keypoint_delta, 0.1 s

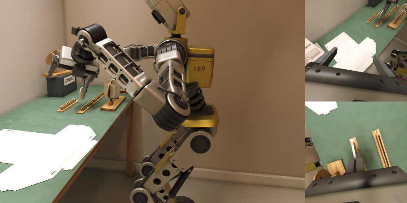R -352 334 1335, -8 94 -33, -97 0 25, 4. L -264 168 826, -50 65 57, 85 27 45, 110. Base. Camera 443, 1 28 96, 100 -4 0

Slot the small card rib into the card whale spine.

R506460498482501502493501506 L500500500 B500500500
